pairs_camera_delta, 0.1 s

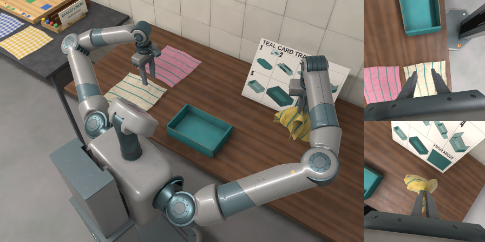R 473 -45 1322, 14 52 84, 98 7 -21, 10. L -153 -196 1563, 4 65 76, -58 64 -51, 46. Base. Camera 1257, -4 -64 -77

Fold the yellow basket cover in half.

R: position x=+0 y=+0 z=+0 grip=-5 | L: position x=+0 y=+0 z=+0 | base forward=+0 left=+0 turn_left=+0.0
